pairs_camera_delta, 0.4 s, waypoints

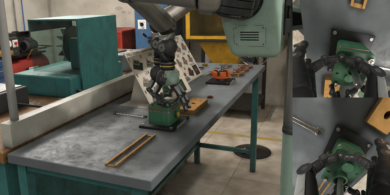R 66 2 1648, 4 97 26, 99 -6 10, 7, tips 0 -14 129, 23 80 144, 0 11 130, -23 80 144. L 87 31 1532, 3 97 25, -94 -6 34, 7, tips 0 14 129, 23 -79 145, 0 -11 130, -23 -80 144. Base. Camera 511, -4 -97 -25

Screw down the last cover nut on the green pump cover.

R: position x=+0 y=+1 z=+1 rotation rx=-0.9 ry=-28.8 rz=-7.7 grip=+4 thumb thumb_x=+0 thumb_y=-3 thumb_z=+0 index index_x=+0 index_y=+3 index_z=-1 middle middle_x=+0 middle_y=+2 middle_z=+0 ring ring_x=+0 ring_y=+1 ring_z=-1 | L: position x=+0 y=+2 z=+1 rotation rx=-1.1 ry=-28.0 rz=-7.3 grip=+4 thumb thumb_x=+0 thumb_y=+3 thumb_z=+0 index index_x=+0 index_y=-1 index_z=-1 middle middle_x=+0 middle_y=-2 middle_z=+0 ring ring_x=+0 ring_y=-2 ring_z=-1 | base forward=+0 left=+0 turn_left=+0.0
